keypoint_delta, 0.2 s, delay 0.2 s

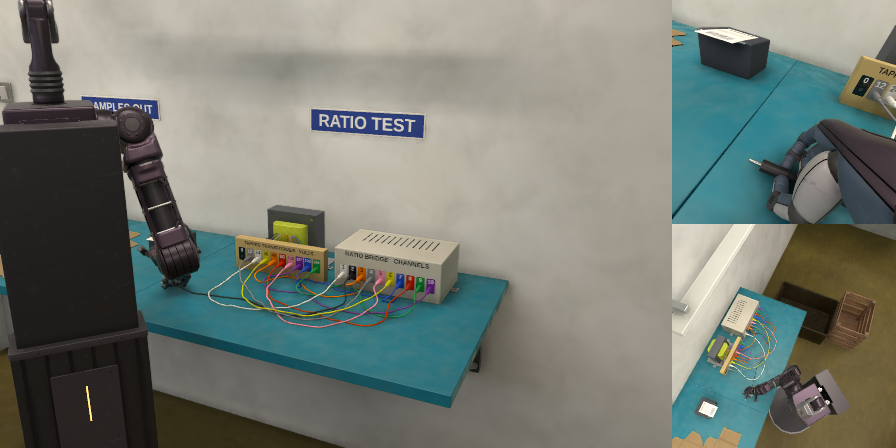R -499 719 1673, -38 90 22, 49 0 87, 1, tips 15 30 89, 16 50 91, 5 37 54, -8 34 49, -18 34 44. Base. Camera 724, 0 30 95, 100 0 0

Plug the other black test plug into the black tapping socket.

R512471489520500536522498523t501504499i501496498m500500499r500501499l500501499 B500500500
